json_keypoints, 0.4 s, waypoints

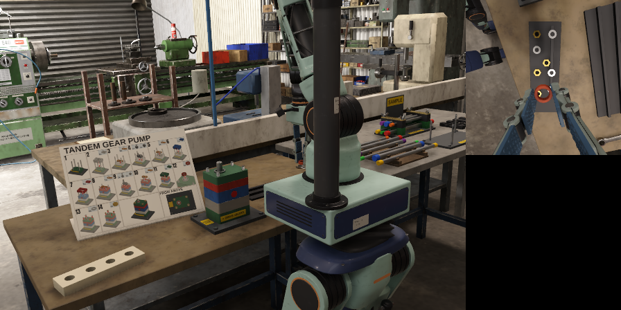R 370 -216 165, 0 0 -100, 100 0 0, 27. Base. Camera -723 800 608, 80 -54 -27, -57 -82 -5
{"arm": {"points": [369.3, -215.2, 285.4, 346.0, -215.5, 165.3, 393.1, -215.7, 165.5]}, "base": [0.0, 0.0, 0.000]}

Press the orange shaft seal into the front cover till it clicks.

{"arm": {"points": [398.5, -95.1, 357.8, 376.5, -95.1, 237.8, 420.8, -96.0, 237.9]}, "base": [0.1, 0.1, 0.000]}
